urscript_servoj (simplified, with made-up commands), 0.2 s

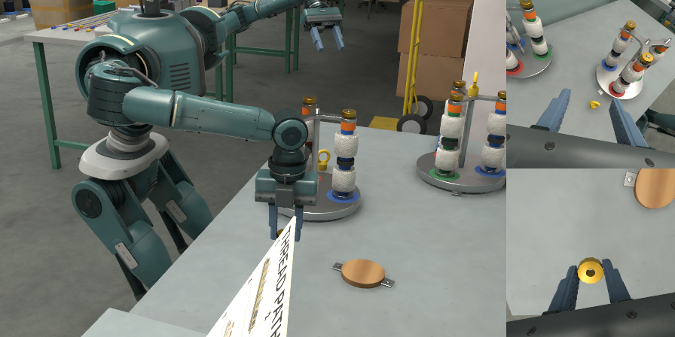R joints 108 57 -117 86 -80 78 -75, 501 -370 139, 0 -1 -100, 98 20 0, 33. L joints 98 96 -73 114 -57 70 -30, 401 347 338, 47 -57 -67, -77 -64 0, 55. Torso joints 343. Base. Camera 773 -1268 698, -32 85 -41, 94 35 0
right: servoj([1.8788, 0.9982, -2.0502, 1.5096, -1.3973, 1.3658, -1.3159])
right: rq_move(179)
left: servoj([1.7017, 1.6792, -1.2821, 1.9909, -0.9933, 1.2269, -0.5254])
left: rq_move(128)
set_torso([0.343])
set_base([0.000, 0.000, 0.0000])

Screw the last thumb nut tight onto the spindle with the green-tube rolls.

right: servoj([1.9326, 0.9606, -2.0310, 1.6149, -1.3707, 1.4114, -1.5111])
right: rq_move(255)
left: servoj([1.7024, 1.6791, -1.2814, 1.9913, -0.9935, 1.2276, -0.5243])
